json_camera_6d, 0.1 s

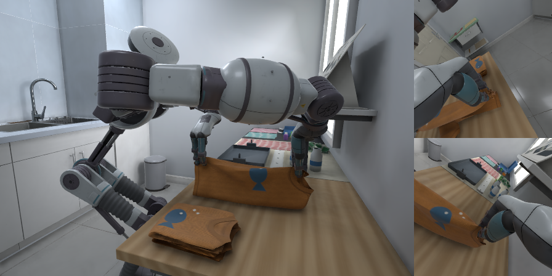R 283 98 722, 0 98 20, 29 -19 94, 0, tips 22 47 154, 29 67 155, 6 61 153. L -23 77 826, -2 98 17, 29 -16 94, 1, tips 21 -42 154, 31 -63 155, 6 -64 154. Base. Camera 358, 1 -98 -19
{"right": {"position": [0.283, 0.098, 0.722], "rotation": [-0.957, -0.062, 0.284, 0.291, -0.194, 0.937], "gripper": 0.000, "thumb": [0.022, 0.047, 0.154], "index": [0.029, 0.067, 0.155], "middle": [0.006, 0.061, 0.153]}, "left": {"position": [-0.023, 0.077, 0.826], "rotation": [-0.957, -0.066, 0.282, 0.289, -0.162, 0.944], "gripper": 0.001, "thumb": [0.021, -0.042, 0.154], "index": [0.031, -0.063, 0.155], "middle": [0.006, -0.064, 0.154]}, "base": [0.000, 0.000, 0.000]}

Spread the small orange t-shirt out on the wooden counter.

{"right": {"position": [0.286, 0.106, 0.734], "rotation": [-0.957, -0.060, 0.284, 0.291, -0.195, 0.937], "gripper": 0.000, "thumb": [0.026, 0.084, 0.137], "index": [0.029, 0.042, 0.144], "middle": [0.007, 0.051, 0.148]}, "left": {"position": [-0.019, 0.085, 0.839], "rotation": [-0.957, -0.066, 0.282, 0.289, -0.163, 0.943], "gripper": 0.000, "thumb": [0.026, -0.081, 0.138], "index": [0.028, -0.038, 0.143], "middle": [0.007, -0.053, 0.148]}, "base": [0.000, 0.000, 0.000]}
